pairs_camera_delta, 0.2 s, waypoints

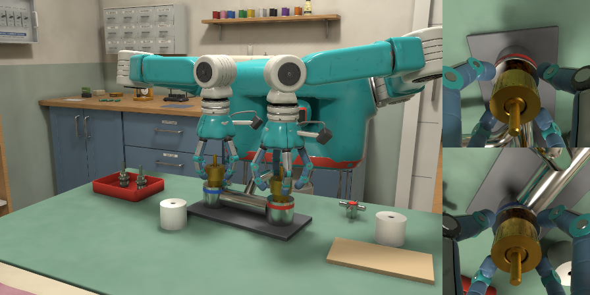R -12 51 882, 0 97 23, -70 17 -70, 55, tips 0 -34 123, 34 0 123, 0 34 123, -34 0 123. L 117 71 791, 0 98 22, 7 22 -97, 55, tips 0 34 123, 34 0 123, 0 -34 123, -35 0 124. Base. Camera 338, 0 -97 -23

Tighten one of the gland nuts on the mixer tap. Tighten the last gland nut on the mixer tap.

R: position x=+0 y=+0 z=-1 rotation rx=+0.0 ry=+0.0 rz=-0.1 thumb thumb_x=+0 thumb_y=+0 thumb_z=+0 index index_x=-1 index_y=+0 index_z=+0 middle middle_x=+0 middle_y=-1 middle_z=+0 ring ring_x=+1 ring_y=+0 ring_z=+0 | L: position x=+0 y=+0 z=+0 rotation rx=+0.1 ry=+0.1 rz=+0.0 grip=+1 index index_x=+0 index_y=+0 index_z=+0 middle middle_x=+0 middle_y=+0 middle_z=+0 ring ring_x=+0 ring_y=+0 ring_z=+0 | base forward=+0 left=+0 turn_left=+0.0
